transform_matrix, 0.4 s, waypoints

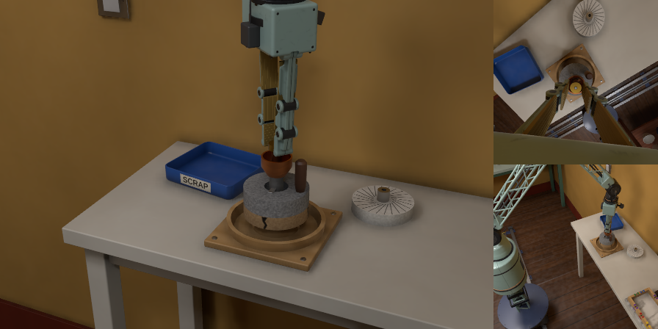R 800 -123 195, 0 0 -100, -67 -74 0, 36. Camera -193 -515 661, 82 37 -44, 41 -91 -1
matrix: 0.745 -0.667 0.002 0.800 -0.667 -0.745 0.000 -0.123 0.001 -0.001 -1.000 0.195; gripper: 0.036

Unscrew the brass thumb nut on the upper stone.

matrix: 0.645 -0.764 0.002 0.800 -0.764 -0.645 0.000 -0.123 0.001 -0.001 -1.000 0.194; gripper: 0.042
